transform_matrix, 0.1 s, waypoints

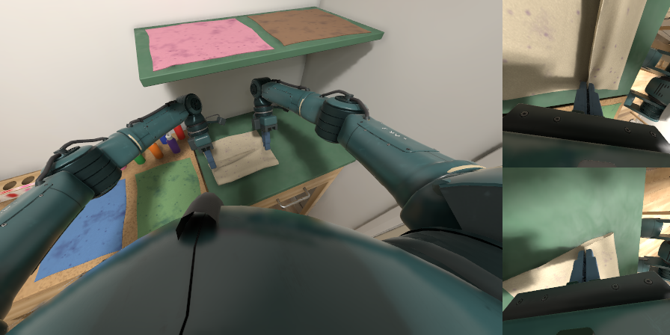R 526 -176 825, -46 -3 -89, -87 -16 46, 2. L 485 38 824, -45 -14 -88, -87 -15 47, 2. Base. Head -13 54. Camera 101 -16 1308, 57 -13 -81, -22 -97 0
right matrix: 0.151 -0.875 -0.460 0.526 -0.987 -0.157 -0.025 -0.176 -0.051 0.458 -0.887 0.825; gripper: 0.002
left matrix: 0.194 -0.872 -0.450 0.485 -0.979 -0.146 -0.140 0.038 0.057 0.468 -0.882 0.824; gripper: 0.002
base: 0.000 0.000 0.000
head: -0.226 0.945

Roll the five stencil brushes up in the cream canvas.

right matrix: 0.151 -0.877 -0.456 0.527 -0.987 -0.157 -0.026 -0.176 -0.049 0.454 -0.889 0.823; gripper: 0.003
left matrix: 0.194 -0.870 -0.454 0.485 -0.980 -0.146 -0.138 0.038 0.053 0.472 -0.880 0.822; gripper: 0.003
